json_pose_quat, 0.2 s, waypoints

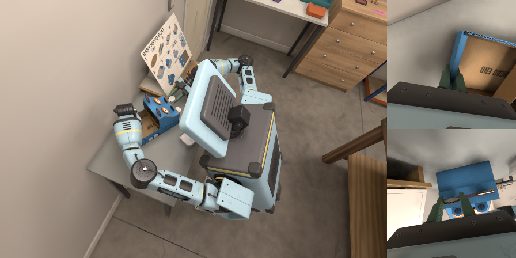R 502 -209 950, 44 75 -50, -87 50 -1, 37. L 612 68 906, 0 0 -100, -50 -87 0, 9. Base. Camera 227 457 1881, 8 -49 -87, -93 -36 12
{"right": {"position": [0.502, -0.209, 0.950], "rotation": [0.435, -0.435, 0.749, 0.248], "gripper": 0.037}, "left": {"position": [0.612, 0.068, 0.906], "rotation": [0.001, -0.966, 0.260, 0.001], "gripper": 0.009}, "base": [0.000, 0.000, 0.000]}

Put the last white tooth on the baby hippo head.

{"right": {"position": [0.503, -0.207, 0.951], "rotation": [0.425, -0.438, 0.753, 0.246], "gripper": 0.033}, "left": {"rotation": [0.000, -0.966, 0.260, 0.001], "gripper": 0.000}}
